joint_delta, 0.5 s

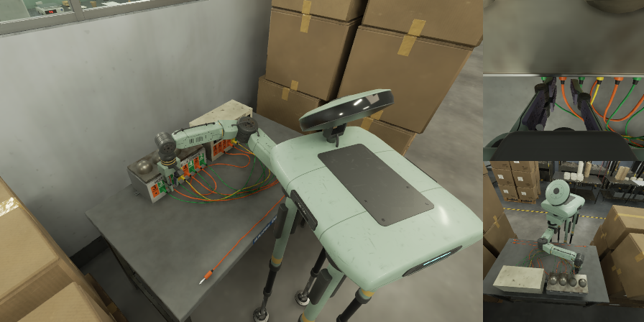R joints -14 107 -87 85 104 -94 71, 530 483 79, 5 2 -100, 49 -87 0, 25. Torso joints 581. Base. Camera -331 499 952, 69 -28 -67, -36 -93 3

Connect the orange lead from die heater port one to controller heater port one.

R674533564694551499642519 B500500500
